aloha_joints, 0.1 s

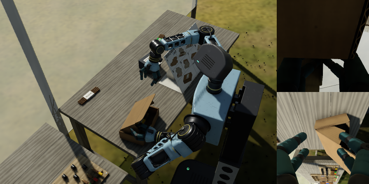R joints 82 63 -80 115 93 -76 -116, 459 -184 232, 12 30 -95, -97 24 -5, 60, tips 19 -38 131, 19 38 131, -19 38 131, -19 -38 131. L joints 47 32 -116 111 -48 -103 28, 430 106 112, 100 8 -4, -8 99 -7, 0, tips 18 6 131, 19 -7 130, -19 -8 131, -19 6 131. Torso joints 729. Base. Camera -68 917 1495, 32 -58 -75, -90 -43 -6
[0.825, 0.550, -2.017, 1.933, -0.846, -1.803, 0.494, 0.00, 0.018, 0.006, 0.131, 0.019, -0.007, 0.130, -0.019, -0.008, 0.131, -0.019, 0.006, 0.131, 1.423, 1.105, -1.390, 2.009, 1.622, -1.325, -2.017, 0.53, 0.019, -0.038, 0.131, 0.019, 0.038, 0.131, -0.019, 0.038, 0.131, -0.019, -0.038, 0.131, 0.729, 0.000, 0.000, 0.000]

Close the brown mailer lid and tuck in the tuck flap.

[0.825, 0.551, -2.017, 1.931, -0.843, -1.800, 0.495, 0.00, 0.019, -0.006, 0.125, 0.019, 0.010, 0.121, -0.019, 0.011, 0.121, -0.019, -0.012, 0.121, 1.543, 0.822, -1.388, 1.914, 1.661, -1.590, -1.961, 0.53, 0.019, -0.038, 0.131, 0.019, 0.038, 0.131, -0.019, 0.038, 0.131, -0.019, -0.038, 0.131, 0.729, 0.000, 0.000, 0.000]
